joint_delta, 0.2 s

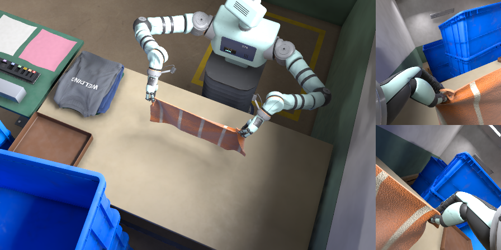R joints 84 76 -50 101 96 -86 74, 584 -264 1162, 17 9 -98, 99 -1 17, 0, tips 12 34 105, 19 42 105, 2 40 104. L joints 79 70 -45 105 92 -72 90, 582 170 1162, 18 -49 -85, -98 -9 -15, 1, tips 10 -27 105, 18 -40 105, 3 -42 106. Torso joints 244. Base. Camera 1419 178 2671, -45 -14 -88, -38 92 5

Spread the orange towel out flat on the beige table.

R507474494476488498499500t504531483i496479489m503492495 L495495502472505510468499t506468486i497519489m501512493 B500500500
